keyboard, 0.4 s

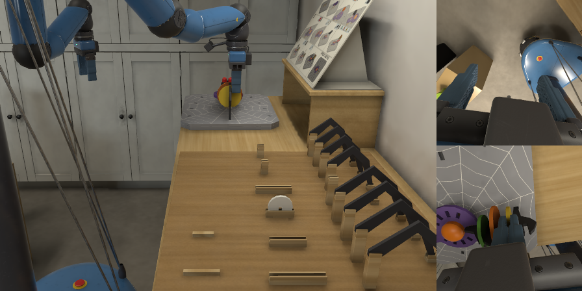R 59 348 1320, 0 100 0, 2 0 -100, 5. L -465 343 1489, 0 100 1, 54 1 -84, 94. Base. Camera 470, 0 38 92, 100 -1 0

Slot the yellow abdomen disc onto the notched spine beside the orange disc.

R> d1 r2 z15
